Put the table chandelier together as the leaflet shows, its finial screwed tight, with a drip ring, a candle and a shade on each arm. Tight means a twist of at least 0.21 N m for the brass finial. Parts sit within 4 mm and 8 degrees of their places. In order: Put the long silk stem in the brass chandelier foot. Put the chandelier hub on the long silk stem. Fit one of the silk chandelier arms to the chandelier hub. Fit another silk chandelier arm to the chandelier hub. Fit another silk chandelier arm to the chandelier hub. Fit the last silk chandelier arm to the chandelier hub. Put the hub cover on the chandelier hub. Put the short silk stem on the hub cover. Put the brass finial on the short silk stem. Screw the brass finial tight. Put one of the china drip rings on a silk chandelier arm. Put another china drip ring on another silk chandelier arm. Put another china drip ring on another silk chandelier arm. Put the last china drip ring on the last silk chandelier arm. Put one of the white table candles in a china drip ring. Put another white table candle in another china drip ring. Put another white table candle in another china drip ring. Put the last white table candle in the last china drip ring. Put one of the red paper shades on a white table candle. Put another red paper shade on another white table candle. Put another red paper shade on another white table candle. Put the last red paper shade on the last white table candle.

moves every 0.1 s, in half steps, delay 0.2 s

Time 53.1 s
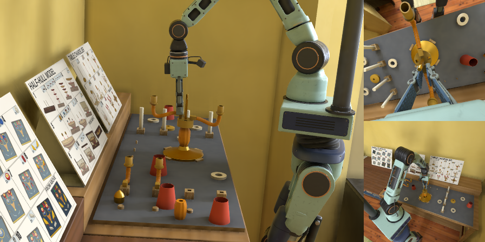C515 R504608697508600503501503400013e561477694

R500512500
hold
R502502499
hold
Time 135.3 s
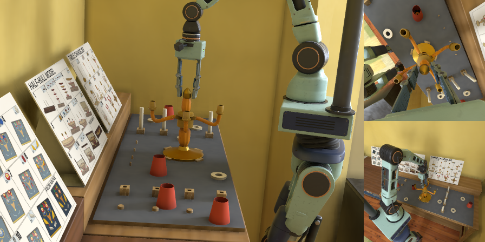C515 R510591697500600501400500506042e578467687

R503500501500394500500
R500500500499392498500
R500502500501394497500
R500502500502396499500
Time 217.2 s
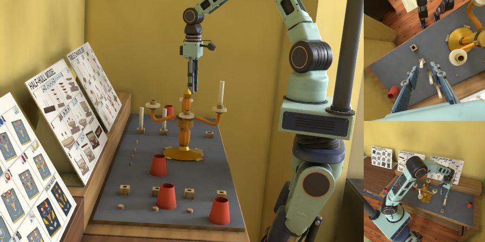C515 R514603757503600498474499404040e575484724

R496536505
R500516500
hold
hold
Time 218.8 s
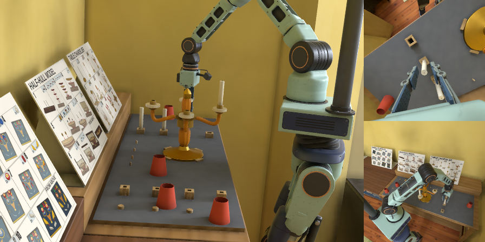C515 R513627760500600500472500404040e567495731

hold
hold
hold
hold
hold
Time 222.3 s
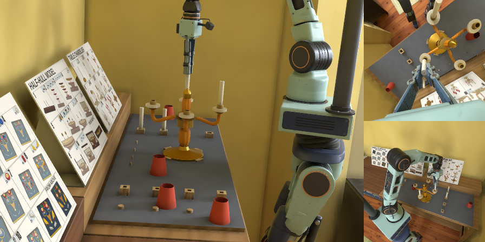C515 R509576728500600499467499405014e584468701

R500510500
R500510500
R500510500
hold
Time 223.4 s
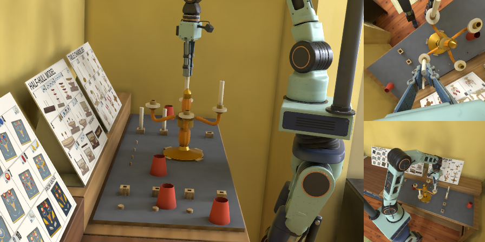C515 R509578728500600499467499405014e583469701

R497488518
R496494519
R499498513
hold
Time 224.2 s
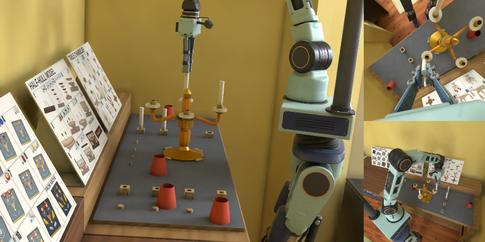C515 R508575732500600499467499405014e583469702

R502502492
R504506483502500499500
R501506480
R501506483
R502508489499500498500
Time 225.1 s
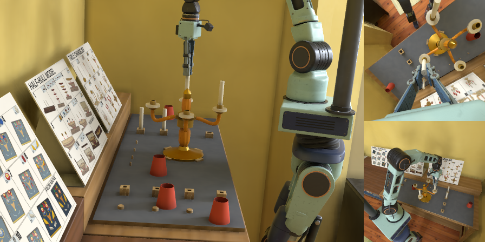C515 R509578728501600500467500405014e582469701

R500510500
hold
hold
hold
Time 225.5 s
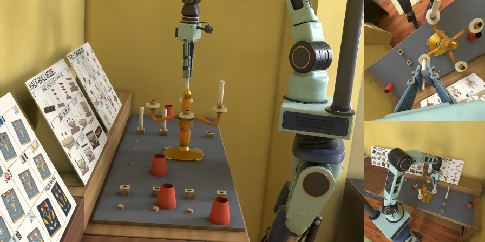C515 R509580728501600500467500405014e582469702

R500506500
R500512500
R500516500
R500516500
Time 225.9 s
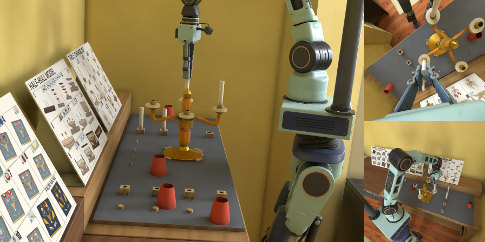C515 R509581728501600500467500405014e581469702

R499514503
R498512501
R500508500
hold
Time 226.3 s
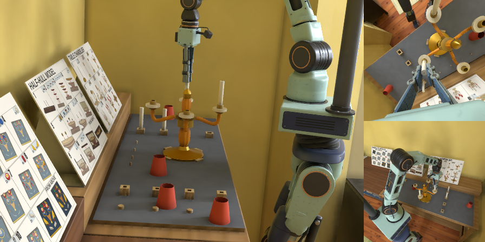C515 R509584728501600500467500405014e580470703

hold
R500506500500500500518
hold
hold
hold
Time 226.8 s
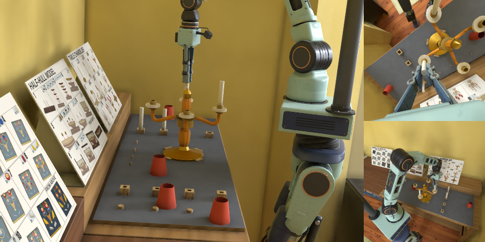C515 R509584728501600500467500405017e580470703

hold
hold
hold
hold
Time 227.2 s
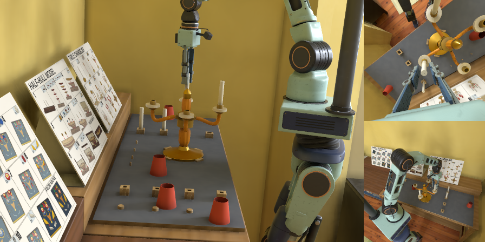C515 R509585728501600500467500405033e580470703

R500486500
R500472500
R500456500
R498446504500500500507
R489454519
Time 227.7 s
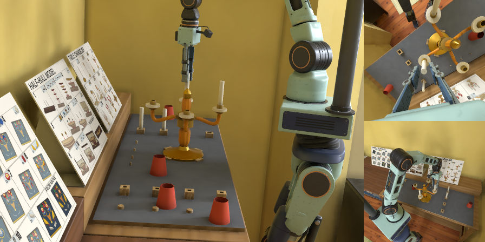C515 R509580728501600500467500405032e582469701

R475474542500498500500
R462500567500496500500
R454520580500494500500
R450538582500494500500e453554568
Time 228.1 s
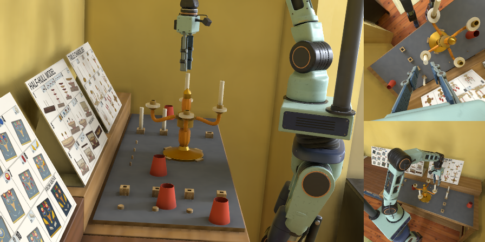C515 R505572734501600500469500405039e579471705

R453554578501494502500
R460568568501494502500
R466580558501494502500
R472592542502494503500
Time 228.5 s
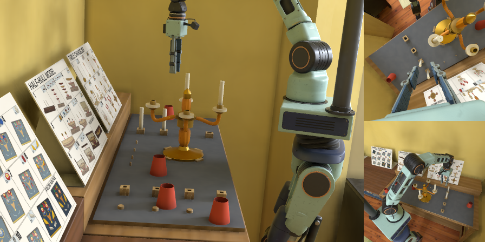C515 R495582751501600499473500404039e568484719

R481598529502494503500
R491596513
R498586504
R500562500
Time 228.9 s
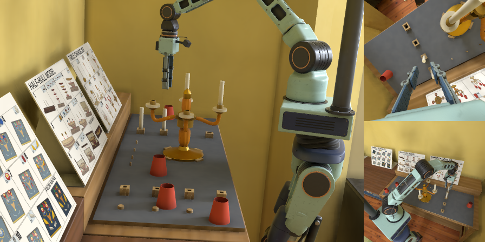C515 R489602760501600499477499403039e561496727

R499538498
R499518498
hold
hold
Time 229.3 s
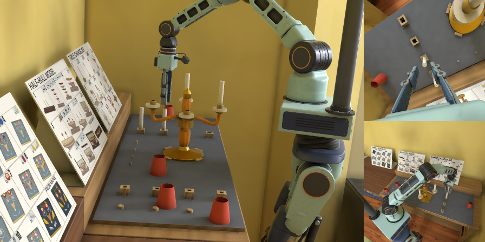C515 R489614760500600500477500403039e558500728

hold
hold
R500512500
R500528500
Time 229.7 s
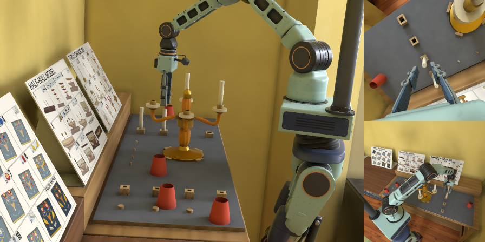C515 R489614760500600500477500403039e558500728

R500544500
R500552500
R498546501
R497534499
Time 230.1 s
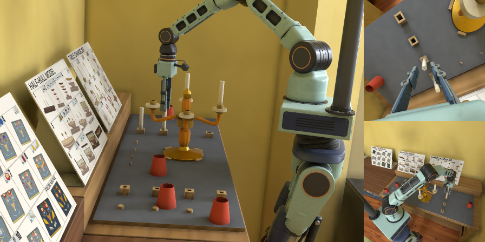C515 R489622760500600500477500403039e556504730

R497518499
hold
hold
R500498500500498500469
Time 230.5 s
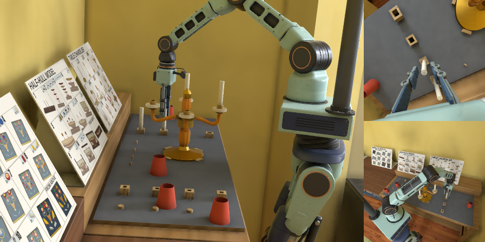C515 R489627760500600500477500403039e554507731

hold
hold
hold
hold
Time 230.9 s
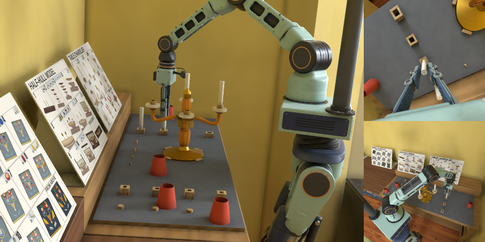C515 R489627760500600500478500403015e555507731

hold
hold
hold
R502488499
R502476499e510488501
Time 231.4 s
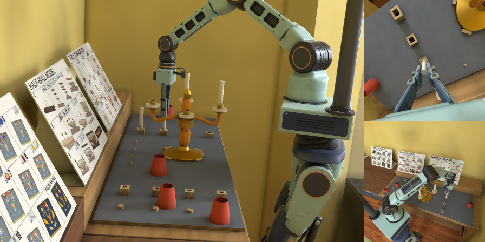C515 R489627760500600500478500403014e555507731

R500464500e513484499
R501456497e512478492
R498448482e511468484
R495444463e510462475
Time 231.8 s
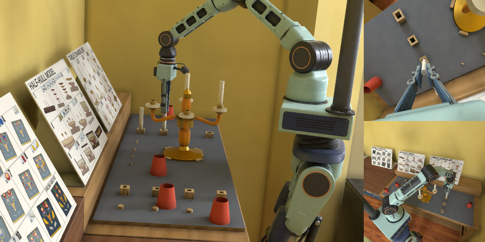C515 R489620760500600500478500403014e557503730

R489436443e508456464
R486432430499498498500e509454459
R488432425499496498500e511456457
R486434423499496498500e511460457
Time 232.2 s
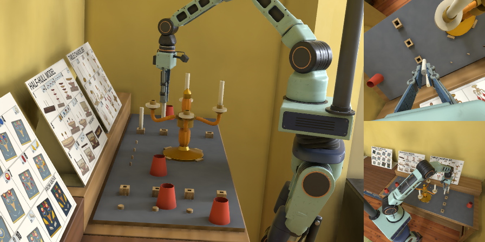C515 R487606748500600500478500402014e560493722

R487434420
R487436420500496500500
R487440420
R486440419497498499500
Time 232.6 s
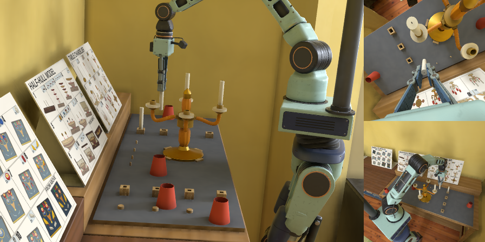C515 R485592731500600500481500402014e562484712

R486442419497496499500
R486444419
R488454422499498498500
R487464432
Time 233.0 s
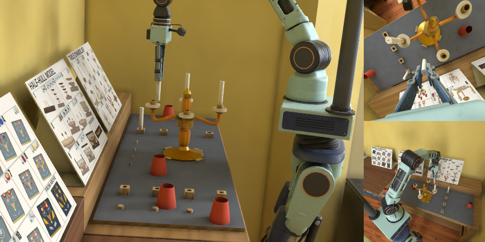C515 R482579713500600500483500401014e564478703

R490484454
R495498474
R498504489
hold
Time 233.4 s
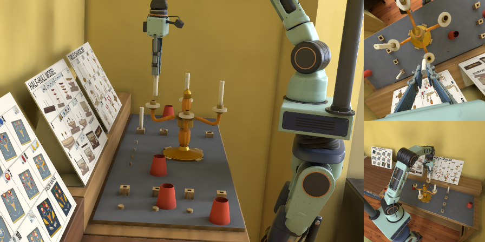C515 R481574702500600500484500401014e564477699

hold
hold
hold
R497502492
R495506484
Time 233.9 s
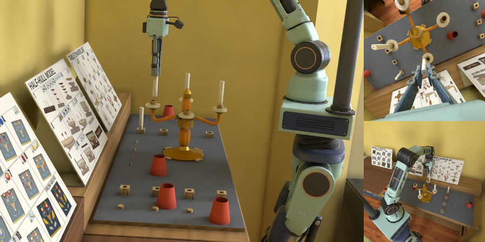C515 R481574701500600499484499401014e564477699

R493508481501498502500
R494506483
R496506490
R498508497
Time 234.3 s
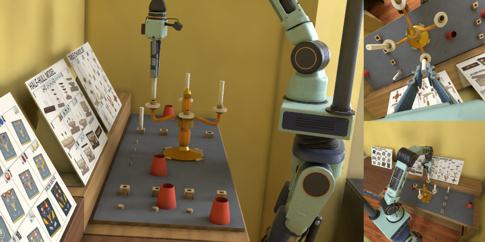C515 R479576698500600500485500401014e563477698

R500510500
R501512502
R501510502
R501510502
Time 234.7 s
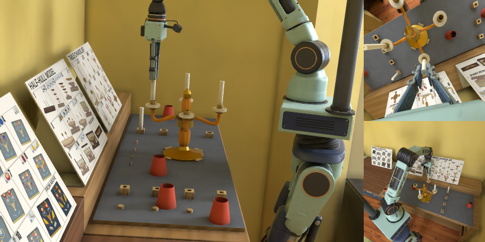C515 R479578697499600500485500401014e562478698

hold
hold
R500500500
R498484501
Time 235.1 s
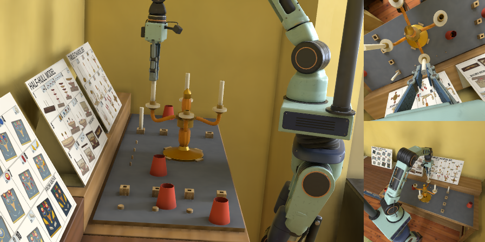C515 R479579698499600500485500401014e562478698

R495478503
R490480506
R486488511
R486494511
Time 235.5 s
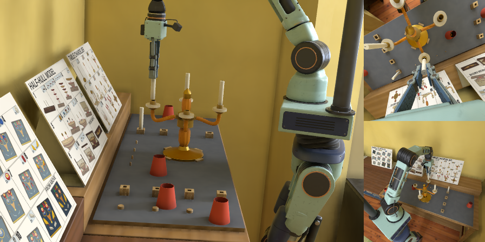C515 R478575698499600500485500401014e562478698

hold
hold
R500500500
hold
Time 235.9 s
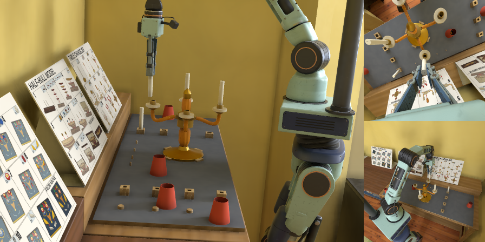C515 R476575700500600500485500401014e561479698

hold
R505502497e504500507
R512504492
R515506490
R512506490
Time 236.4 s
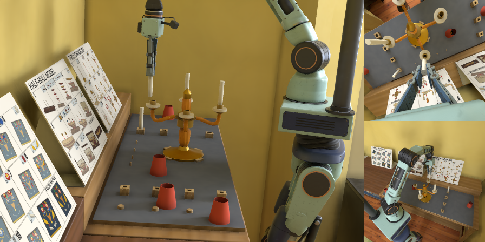C515 R477575699500600500485500401014e562479699

R507508493
R502510499
R500510500
R500510500
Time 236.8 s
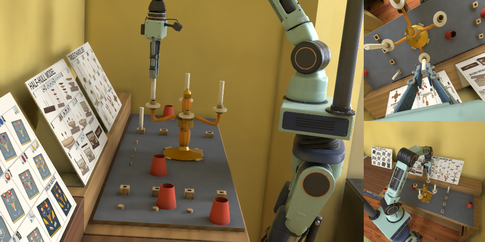C515 R479576698499600500485500401014e562478699

R500510500
R500510500
hold
hold
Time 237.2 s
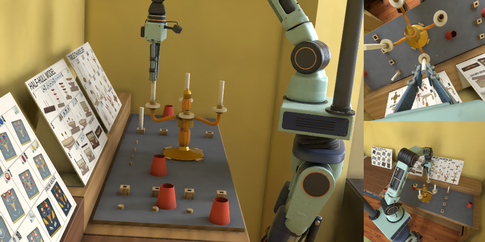C515 R479579698500600500485500401014e562478699

R500500500
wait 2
R500506500
R500512500
R500516500
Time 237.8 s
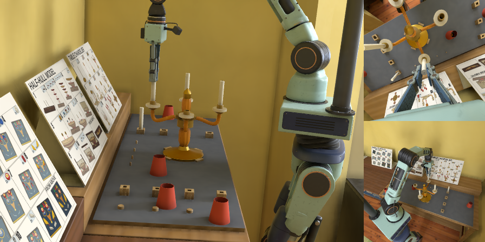C515 R479580698500600500485500401014e562478699

R500516500
R500514500
R500512500
R500508500
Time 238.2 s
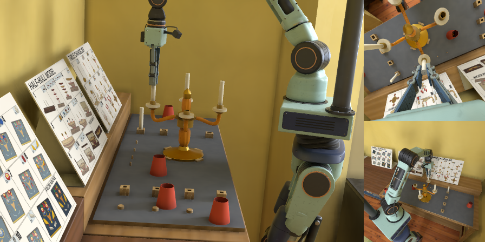C515 R479583698500600500485500401014e561479699

hold
hold
R500502500500500500518
hold
hold
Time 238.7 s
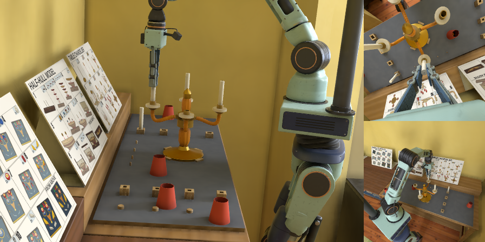C515 R479584698499600500485500401014e560479699

hold
hold
hold
hold
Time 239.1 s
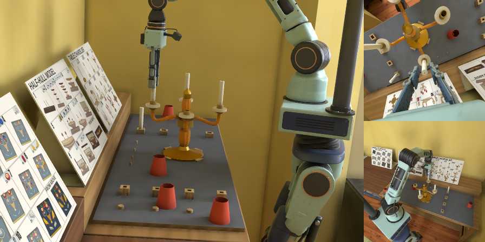C515 R479584698499600500485500401032e560479699

hold
R500488500
R500470500
R498448501
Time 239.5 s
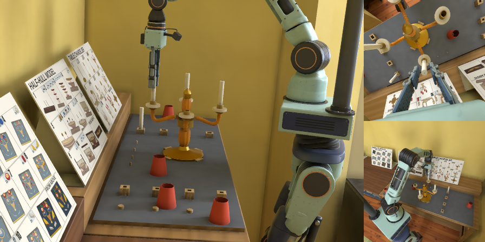C515 R479584698499600500485500401032e561479699

R499436506500500500507
R494450528
R490474554
R485506581
